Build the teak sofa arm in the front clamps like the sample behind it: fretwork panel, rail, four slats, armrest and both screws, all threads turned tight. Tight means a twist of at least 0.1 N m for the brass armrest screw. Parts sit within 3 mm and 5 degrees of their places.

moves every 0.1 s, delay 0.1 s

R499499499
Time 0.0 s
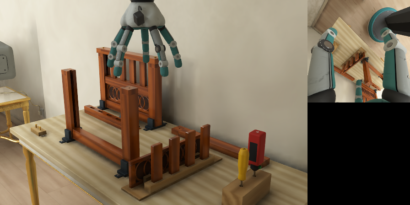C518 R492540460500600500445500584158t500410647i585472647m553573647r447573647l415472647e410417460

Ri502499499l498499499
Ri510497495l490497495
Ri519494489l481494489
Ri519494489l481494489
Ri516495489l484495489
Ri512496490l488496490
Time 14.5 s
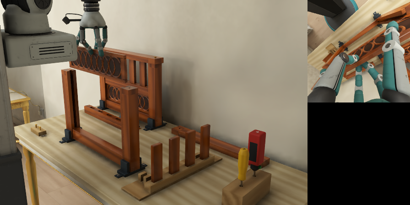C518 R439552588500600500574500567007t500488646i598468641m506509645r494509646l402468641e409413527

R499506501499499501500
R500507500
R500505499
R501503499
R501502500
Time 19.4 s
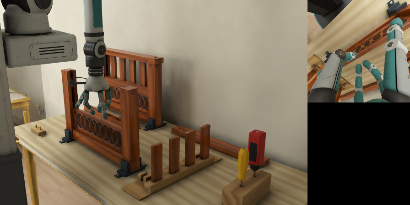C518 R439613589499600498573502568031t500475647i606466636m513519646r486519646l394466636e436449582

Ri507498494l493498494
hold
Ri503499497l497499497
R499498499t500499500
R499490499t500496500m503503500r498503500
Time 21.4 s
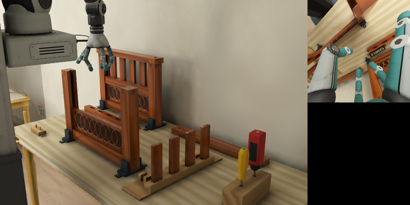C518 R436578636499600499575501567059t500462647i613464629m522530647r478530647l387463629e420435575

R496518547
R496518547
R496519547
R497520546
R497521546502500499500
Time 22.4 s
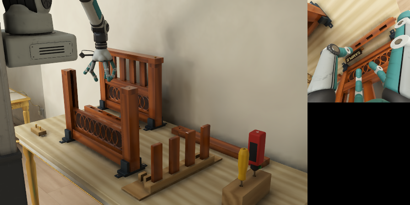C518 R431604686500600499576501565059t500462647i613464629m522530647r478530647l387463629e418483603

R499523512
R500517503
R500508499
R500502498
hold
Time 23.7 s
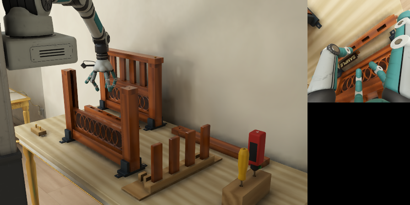C518 R431618690500600500576500565059t500462647i613464629m522530647r478530647l387463629e418501605

R500517499
R500507499e499513500
R500510498e500515500
R499518498e500523500
R500520499e500525500
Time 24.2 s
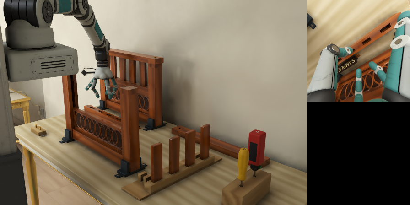C518 R431627690500600500576500565059t500462647i613464629m522530647r478530647l387463629e418510605

R500516499e500521500
R500516498e499520500
R499516498e499520500
R499516499e499521500
R500515499e499520500
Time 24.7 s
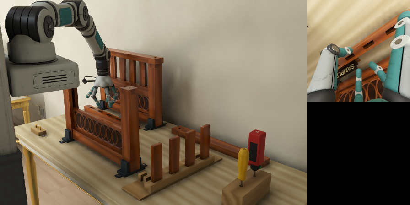C518 R431638690500600500576500565059t500462647i613464629m522530647r478530647l387463629e418520605

R500513498e500517500
R500507498e500512500
R500501499
hold
hold
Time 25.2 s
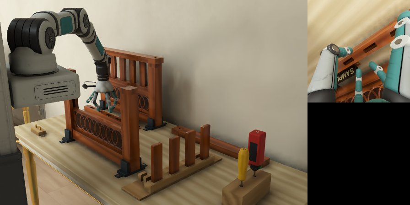C518 R431642690500600500576500565059t500462647i613464629m522530647r478530647l387463629e418524605

hold
hold
R499507498
R499514498
R499518498
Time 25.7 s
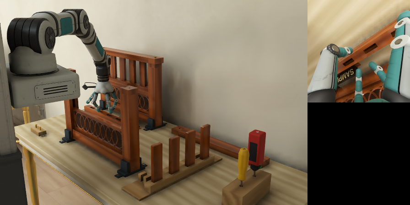C518 R431646690500600500576500565059t500462647i613464629m522530647r478530647l387463629e418527605

R499516499t500502500m498498500r502498500
R499514498t500505500m497495500r504495500
R499510498m497495500
R500505499t500505500m497495499r504495499
Rt500505500m496495499r504495499
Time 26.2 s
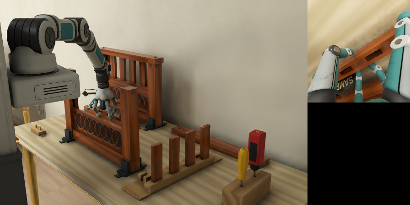C518 R431653690500600500576500565048t500467646i613464629m519526647r481526647l387463629e418534605

Rt500505500m496496500r503495500
Rt500505500m499500500r500499500
Rt500505500m501501500
Rt500505500
Rt500501500m500499500r501498500
Rt500511494i497501502m493489495r508489495l503501502
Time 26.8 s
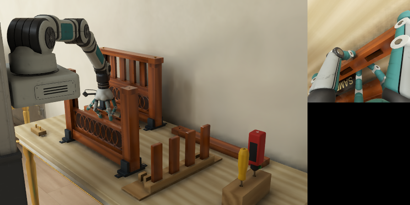C518 R431653690500600500576500565041t500474647i613464629m518525647r483524647l387463629e418534605

Rt500522486i494501505m486480489r514480488l506502505
Rt500531479i494502505m482475483r518474482l506502505
Rt500530480i494502505m485477485r515476484l506502505
Ri494502505l506502505
Ri494502505m489477486r512476485l506502505
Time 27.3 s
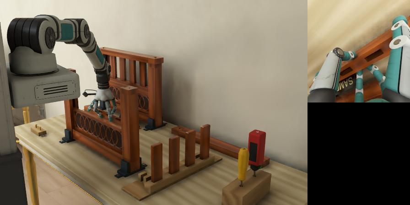C518 R431653690500600500576500565033t500476645i605466635m512522645r488522645l395466635e418534605

Ri494502504r511475485l506502504
Ri494502504m490476486l506502504
Ri493502504r510475485l507502504
R499497499i493502504l507502504
R499496499i493502504m491476486r510474485l507502504
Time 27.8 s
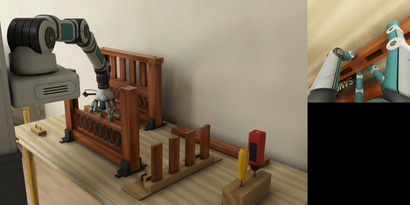C518 R431653690500600500576500565033t500476645i596469642m512521645r488521645l404469642e418534605

Rt500530480i494502503r509474485l506502503
hold
Ri497501501m492475486l503501501
hold
R500492498r508473485
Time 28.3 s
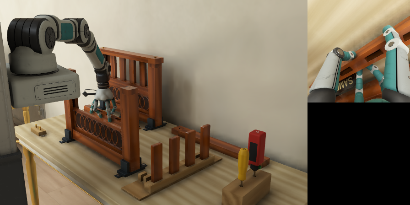C518 R431653690500600500576500565033t500476645i590471645m513521645r487521645l410471645e418534605

R500481498
R501469493
R504459482t500530480m493475486r507473485
R506454472500499500500
R507453468
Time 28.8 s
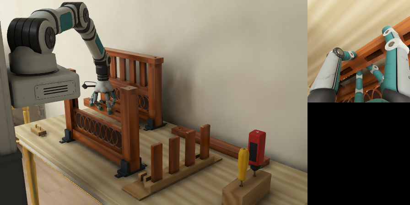C518 R433636683500600501575499566033t500476645i589471645m513521645r487521645l411471645e419511603

R507455466m494475487
R508455466
R507456465
R506457464m495475487r506473485
R505459462
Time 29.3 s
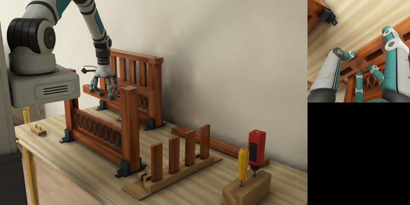C518 R437613665500600501575499566033t500476645i589471645m513521645r487521645l411471645e420482590

R505460461
R504461459m496475487r505473485
R503462458499499500500
R502464458
R501465457m497475488r504473486
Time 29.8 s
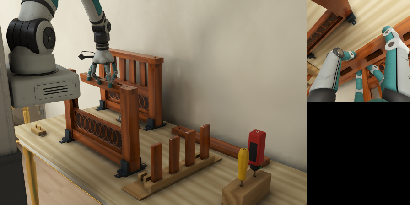C518 R439593643500600501575499567033t500475646i589471645m513521645r487521645l411471645e419460570

R501466456
R501466455
R500467454m498475488r503472486
R499468454
R500468454
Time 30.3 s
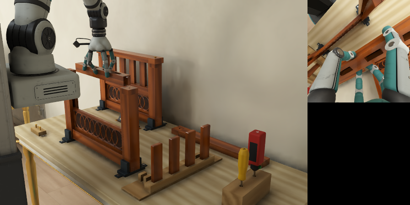C518 R440575618500600501575499567033t500475646i589471645m513521645r487520645l411471645e414446544

R500468454499499500500
R500469454m499475488r502472486
R499471453
R499482457
R500501467
